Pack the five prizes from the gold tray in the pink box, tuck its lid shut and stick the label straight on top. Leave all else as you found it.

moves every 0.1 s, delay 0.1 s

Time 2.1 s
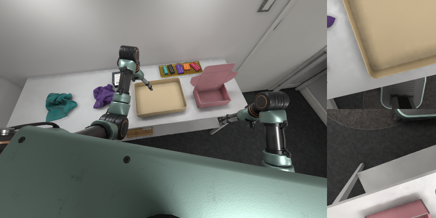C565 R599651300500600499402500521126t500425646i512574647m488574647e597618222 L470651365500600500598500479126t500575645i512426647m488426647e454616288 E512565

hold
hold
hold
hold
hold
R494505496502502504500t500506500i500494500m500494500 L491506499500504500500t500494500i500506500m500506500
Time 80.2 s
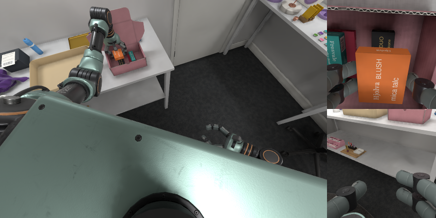C568 R552645279421535550554500584035t500474646i512525647m488525647e598598175 L428644406495599514407500463051t500535645i512466647m488467647e427598317 E517568

L499531502
L500524499
L500517499
L500514499
L500510499
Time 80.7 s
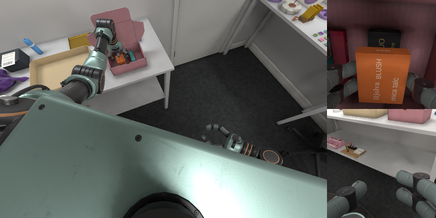C568 R552645279421535550554500584035t500474646i512525647m488525647e598598175 L428656407495599514407500463051t500535645i512466647m488467647e430596319 E517568

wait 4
Lt500496499i500504499m500504499
Lt500501500i500501500m500501500
Lt500501500i500498500m500498500
Lt500502500i500497500m500497500
Lt500503500i500496500m500496500
Lt500505500i500495500m500494500
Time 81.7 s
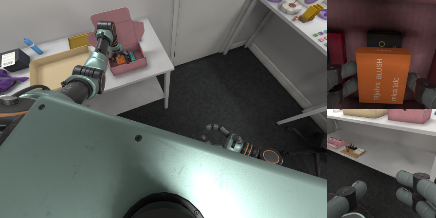C568 R552645279421535550554500584035t500474646i512525647m488525647e598598175 L428659407495599514407500463055t500537645i512465647m488465647e431596319 E517568

Lt500504500
Lt500502500m500497500
hold
hold
L500493499
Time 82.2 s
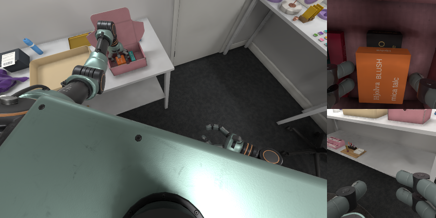C568 R552645279421535550554500584035t500474646i512525647m488525647e598598175 L428659407495599514407500463064t500541645i512460647m488460647e431596319 E517568

L500480499
L498465499
L495453498
L483455493500498500500
L466470486500495500500
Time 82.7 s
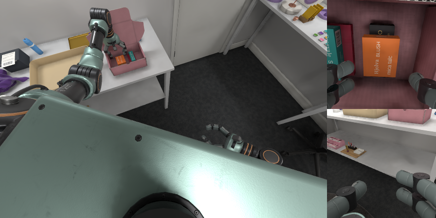C568 R552645279421535550554500584035t500474646i512525647m488525647e598598175 L426642407495599515407500463064t500541645i512460647m488460647e428596319 E517568

L452485480500494500500
L447494478500493500500
L446498475500493500500
L448501474500494500500
L449503473500494500500
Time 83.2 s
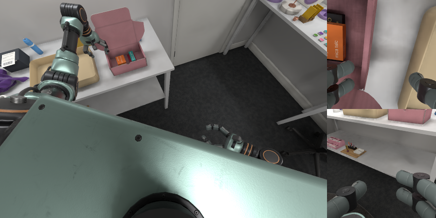C568 R552645279421535550553500584035t500474646i512525647m488525647e598598175 L401636396492599514412500452064t500541645i512460647m488460647e408594311 E517568

L451505473500494500500
L450506471500494500500
L453507471500495500500
L458507474500496500500
L468507480500496500500
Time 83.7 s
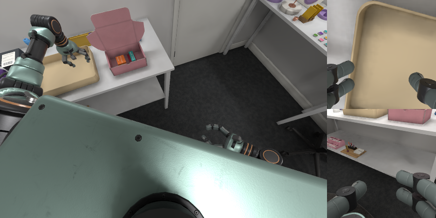C568 R553645279421535550553500584035t500474646i512525647m488525647e598598175 L375639382491599513417500444064t500541645i512460647m488460647e386585296 E517568

L480505487
L492502494
hold
hold
hold
hold
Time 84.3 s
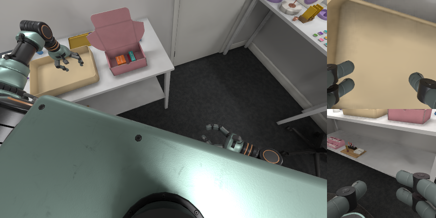C568 R553645279421535550554500584035t500474646i512525647m488525647e598598175 L368641378491599513419500441064t500541645i512460647m488460647e379579291 E517568

L501500499
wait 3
B502502499
B507508496
B514518492
B522527488
B529536484
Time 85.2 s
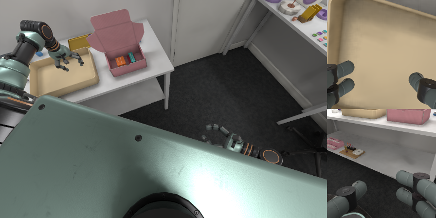C567 R552645280421534550554500584035t500474646i512525647m488525647e597598177 L368640378490599513419500441064t500541645i512460647m488460647e378579292 E517568

B535541481
B539547479
B542549478
B543551476
B542550477
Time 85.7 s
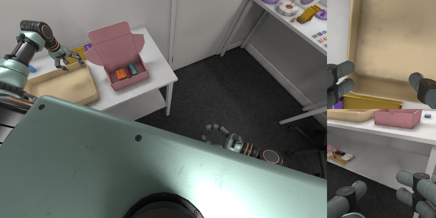C567 R552645280421535550554500584035t500474646i512525647m488525647e598598176 L368640378491599513419500441064t500541645i512460647m488460647e379579291 E517568

B541548478
B538544480
B534540481
B527533485
B520525488
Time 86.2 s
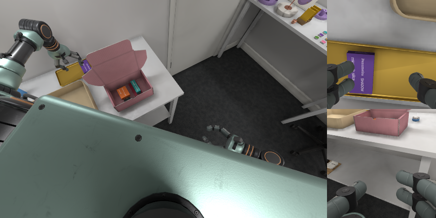C568 R554644276421535550554500584035t500474646i512525647m488525647e600595172 L370641375491599512419500442064t500541645i512460647m488460647e378576288 E517568

L499499495 B513516493
B506507496
L501496493
L501496493
hold
